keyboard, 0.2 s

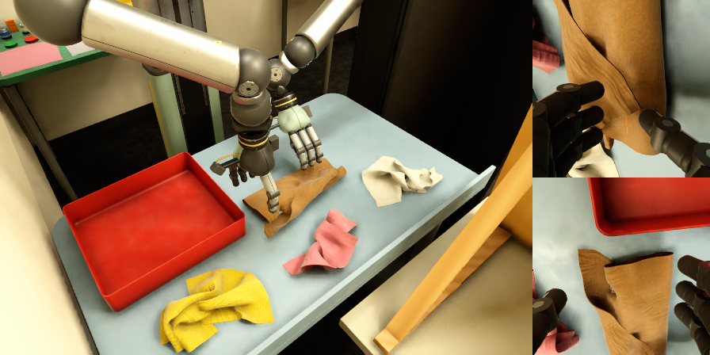R -30 602 564, 1 100 3, -58 -1 81, 95, tips 0 -57 145, 23 55 147, 0 55 147, -23 55 147. L 97 654 725, 35 82 -46, -29 56 78, 30, tips 0 25 145, 23 -23 147, 0 -23 147, -23 -23 147. Base. Camera 714, -1 70 71, 100 2 0

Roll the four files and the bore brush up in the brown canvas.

L> f10 s1 x1
